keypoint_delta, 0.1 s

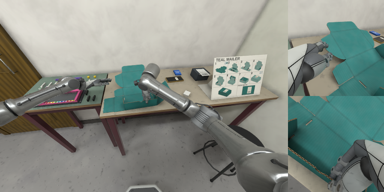R 15 508 495, 9 94 -34, -23 35 91, 0, tips 16 34 133, 23 47 132, 6 49 133, -11 48 129. L -262 484 560, 67 74 -9, -15 2 -99, 39, tips 30 -105 101, 29 -155 104, 5 -165 110, -19 -157 105. Base. Camera 1424, 0 69 73, 100 0 0

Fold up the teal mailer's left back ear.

R499506499501500499501500499t495532486i497485492m500499500r500500500 L501507499513490502505493512t500500500i500500500m501499500 B500500500
